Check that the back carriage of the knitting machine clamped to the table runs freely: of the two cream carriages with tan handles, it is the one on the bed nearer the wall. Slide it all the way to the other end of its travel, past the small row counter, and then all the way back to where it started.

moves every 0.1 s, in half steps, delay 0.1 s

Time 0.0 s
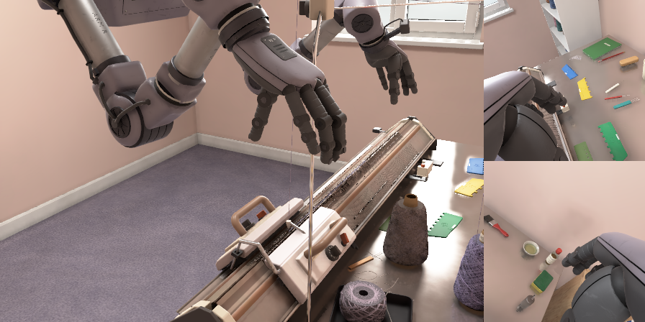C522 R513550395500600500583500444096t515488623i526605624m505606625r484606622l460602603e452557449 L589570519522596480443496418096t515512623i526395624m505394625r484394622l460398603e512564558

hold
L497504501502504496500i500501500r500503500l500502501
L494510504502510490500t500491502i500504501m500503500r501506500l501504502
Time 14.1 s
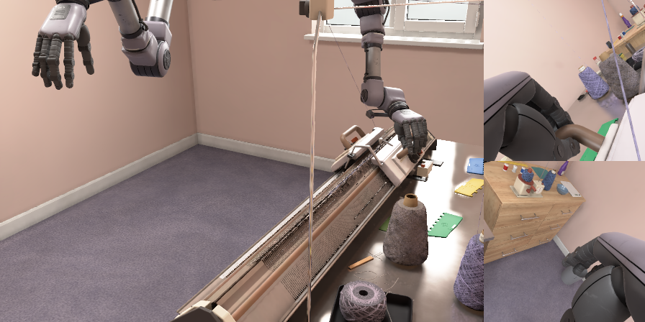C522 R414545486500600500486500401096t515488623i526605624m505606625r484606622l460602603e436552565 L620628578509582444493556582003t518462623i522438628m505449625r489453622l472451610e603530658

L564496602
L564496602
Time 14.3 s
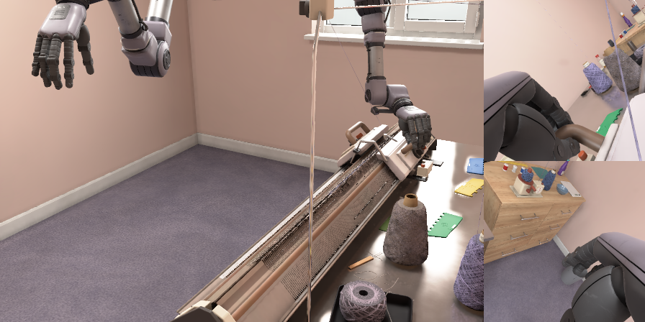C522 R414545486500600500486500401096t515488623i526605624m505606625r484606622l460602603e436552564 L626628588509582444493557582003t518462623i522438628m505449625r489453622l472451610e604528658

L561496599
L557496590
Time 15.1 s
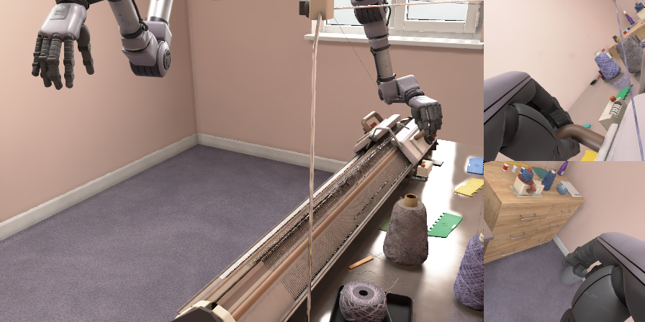C522 R414545486500600500486500401096t515488623i526605624m505606625r484606622l460602603e436552565 L644628615509582444493557582003t518462623i522438628m505449625r489453622l472451610e602533655

L514496528
hold
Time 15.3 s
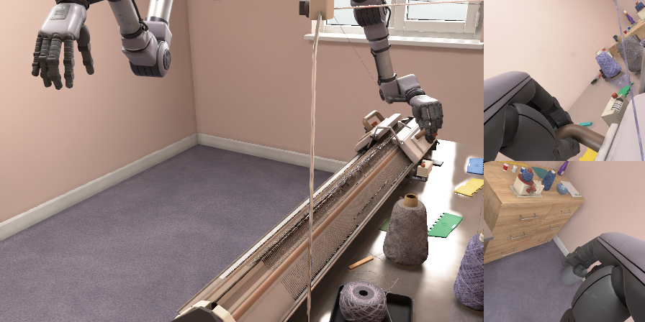C522 R414545486500600500486500401096t515488623i526605624m505606625r484606622l460602603e436552565 L645628616509582444493557582003t518461623i522438628m505449625r489453622l472451610e602535654

hold
hold
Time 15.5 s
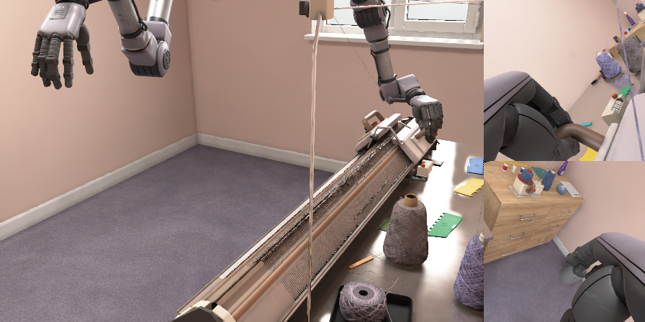C522 R414545485500600500486500401096t515488623i526605624m505606625r484606622l460602603e436552565 L645628617509582444493557582003t518461623i522438628m505449625r489453622l472451610e602536653

L498494505
L489494491
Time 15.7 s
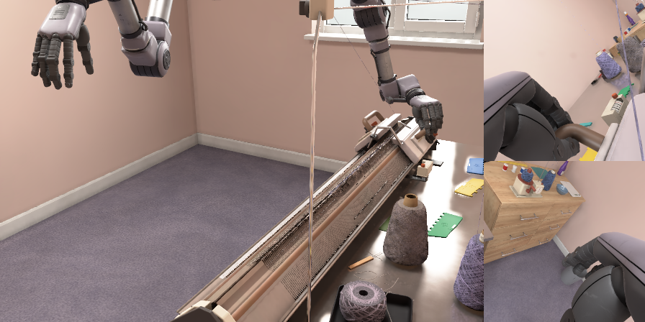C522 R414545485500600500486500401096t515488623i526605624m505606625r484606622l460602603e436552565 L645628616509582444493557582003t518461623i522438628m505449625r489453622l472451610e602536653

L473496466t502475488m500507496
L456496441500502500500
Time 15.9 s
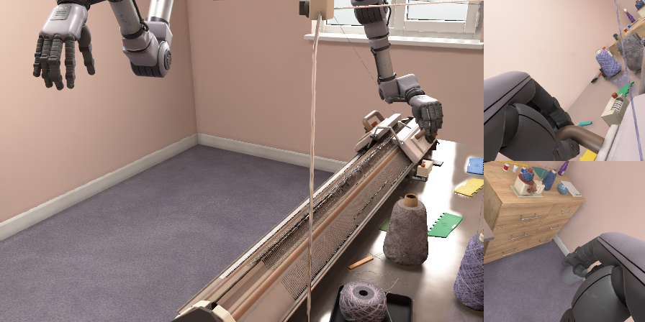C522 R415545486500600500486500401096t515488623i526605624m505606625r484606622l460602603e436552564 L645628616510583445492556583003t517463623i522440627m505450625r489453622l472451610e602533655

L439498419t504473487i498521491m500505497
L435498410
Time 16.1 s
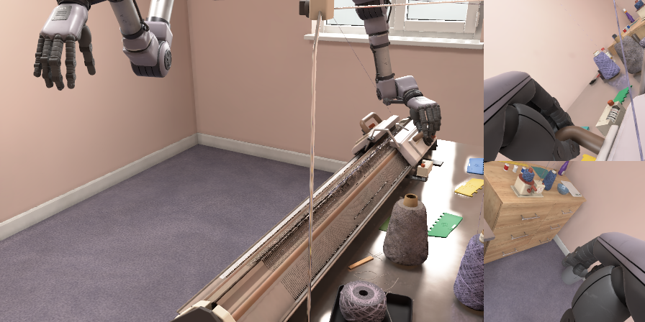C522 R415545486500600500486500401096t515488623i526605624m505606625r484606622l460602603e436552565 L640628608510583445492556583003t517463623i522440627m505450625r489453622l472451610e603530657

L431496404
L429496403
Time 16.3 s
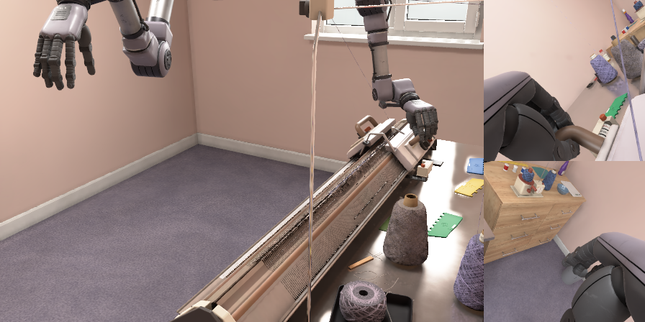C522 R415545486500600500486500401096t515488623i526605624m505606625r484606622l460602603e436552565 L634628599510583445492556583003t517463623i522440627m505450625r489453622l472451610e604528658

L431496404
L430496406
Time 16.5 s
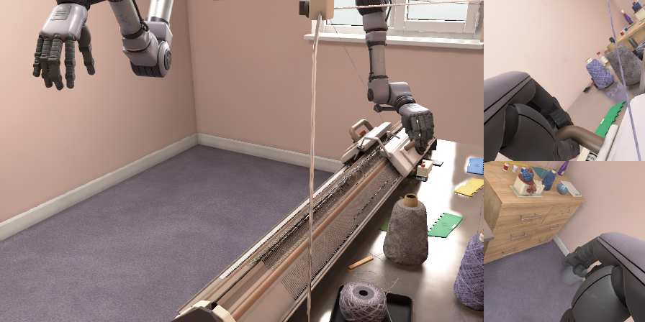C522 R415545486500600500486500401096t515488623i526605624m505606625r484606622l460602603e436552565 L627628589510583445492556583003t517463623i522440627m505450625r489453622l472451610e604527659

L430496406
L431496404
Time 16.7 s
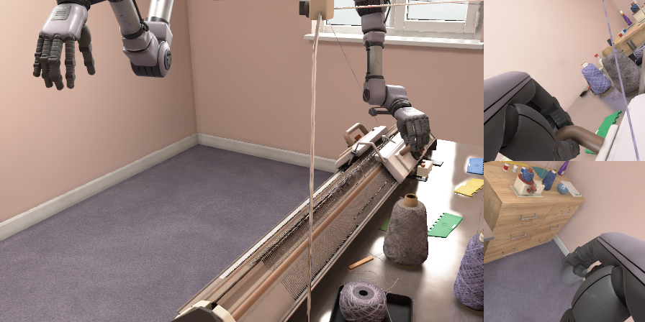C522 R415545486500600500486500401096t515488623i526605624m505606625r484606622l460602603e436552565 L620628579510583445492556583003t517463623i522440627m505450625r489453622l472451610e603528658

L431496404
L431496404
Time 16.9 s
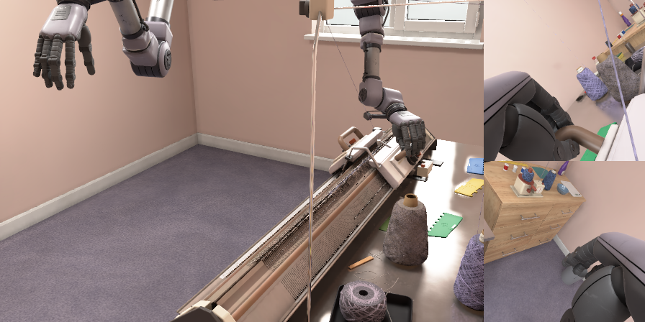C522 R415545486500600500486500401096t515488623i526605624m505606625r484606622l460602603e436552564 L614628570510583445492556583003t517463623i522440627m505450625r489453622l472451610e602531657

L429496403t504473487
L430496406
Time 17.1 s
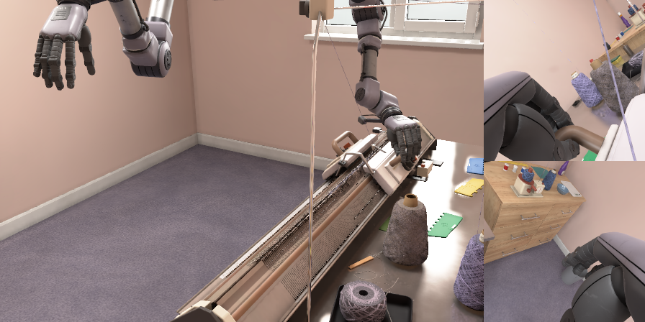C522 R415545486500600500486500401096t515488623i526605624m505606625r484606622l460602603e436552565 L607628560510583445492556582002t517463623i522440627m505451625r489453622l472451610e600535655

L431496404
L430494401
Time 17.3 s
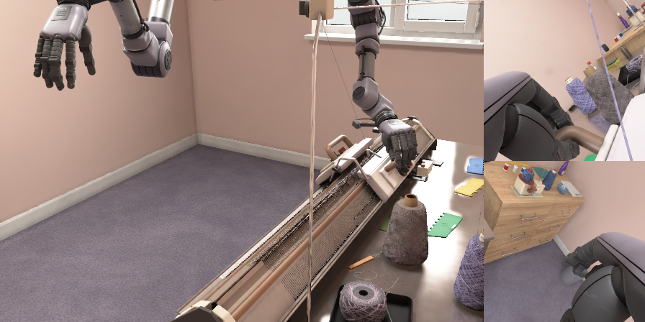C522 R415545486500600500486500401096t515488623i526605624m505606625r484606622l460602603e436552564 L601628551510583445492556583002t517463623i521441627m505451624r489453622l472451610e598539652

L424494395
L422494394t503473488i498521491m500506496
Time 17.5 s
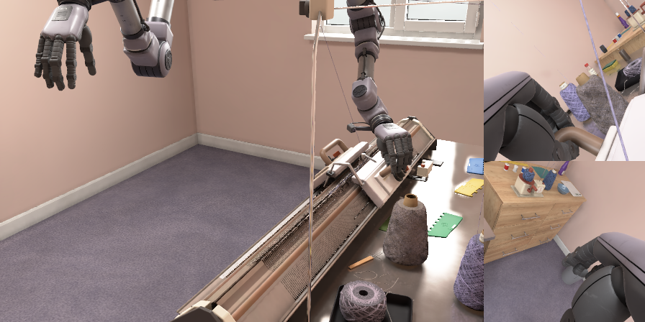C522 R415546486500600500486500401096t515488623i526605624m505606625r484606622l460602603e436552565 L595628542511583445492556583002t516464623i521442626m505451624r489453622l472451610e597544648

L423494392
L424492390
